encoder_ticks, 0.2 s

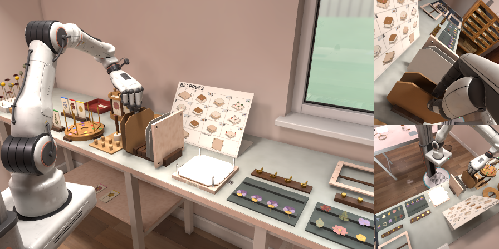R joints -7 26 85 -66 107 89, 615 -58 193, -1 0 -100, -34 -94 0, 0, tips 22 55 177, 23 77 179, 9 62 105, -14 57 94, -30 55 84. Torso joints 477. Base. Camera -535 -654 664, 88 26 -39, 28 -96 -2
1967,2344,3019,1295,3269,3066,0,22,55,177,23,77,179,9,62,105,-14,57,94,-30,55,84,477,0,0,2048

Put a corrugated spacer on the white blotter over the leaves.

1969,2341,3015,1291,3276,3057,0,22,58,177,24,71,177,9,62,105,-14,57,94,-30,55,84,477,0,0,2048
